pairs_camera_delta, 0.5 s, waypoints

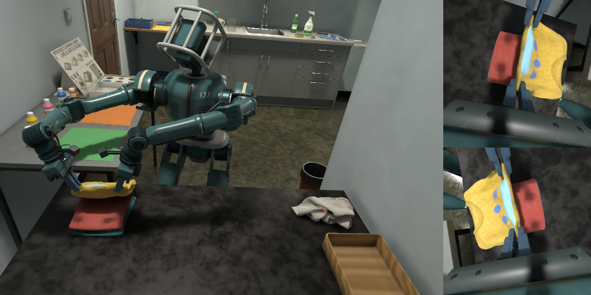R -487 130 977, 30 80 52, 8 52 -85, 6. L -352 136 992, -45 78 44, -8 -52 85, 7. Base. Camera 1540, 8 -85 -52

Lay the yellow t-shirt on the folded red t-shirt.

R: position x=+0 y=+46 z=-10 rotation rx=-0.1 ry=+0.0 rz=+0.1 grip=-1 | L: position x=+0 y=+45 z=-11 rotation rx=-0.3 ry=-0.1 rz=+0.1 grip=-1 | base forward=+0 left=+0 turn_left=+0.0
